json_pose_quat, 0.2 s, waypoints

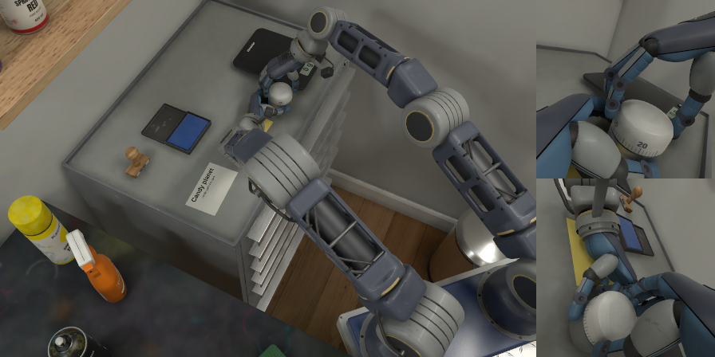R 849 168 55, 0 0 -100, 19 98 0, 55, tips 12 6 105, 18 74 105, 3 73 105, -10 71 102. L 845 172 22, 22 -91 -35, -97 -24 0, 55, tips 13 -6 104, 20 -74 105, 5 -74 105, -8 -36 47. Camera 75 452 974, 50 -16 -85, -31 -95 0
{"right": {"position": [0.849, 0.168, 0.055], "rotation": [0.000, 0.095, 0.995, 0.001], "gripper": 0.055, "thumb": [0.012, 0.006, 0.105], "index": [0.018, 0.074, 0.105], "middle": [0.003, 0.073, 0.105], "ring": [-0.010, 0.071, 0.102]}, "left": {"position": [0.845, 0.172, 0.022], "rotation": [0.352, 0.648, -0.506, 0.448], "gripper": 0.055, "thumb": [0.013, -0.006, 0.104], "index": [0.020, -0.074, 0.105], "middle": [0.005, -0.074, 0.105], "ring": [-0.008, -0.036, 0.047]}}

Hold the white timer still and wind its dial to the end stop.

{"right": {"position": [0.849, 0.170, 0.055], "rotation": [0.000, 0.127, 0.992, 0.001], "gripper": 0.040, "thumb": [0.017, 0.050, 0.092], "index": [0.017, 0.048, 0.101], "middle": [0.003, 0.060, 0.103], "ring": [-0.010, 0.070, 0.102]}, "left": {"position": [0.845, 0.172, 0.023], "rotation": [0.349, 0.651, -0.503, 0.449], "gripper": 0.040, "thumb": [0.015, -0.034, 0.099], "index": [0.019, -0.060, 0.105], "middle": [0.005, -0.060, 0.103], "ring": [-0.008, -0.035, 0.048]}}
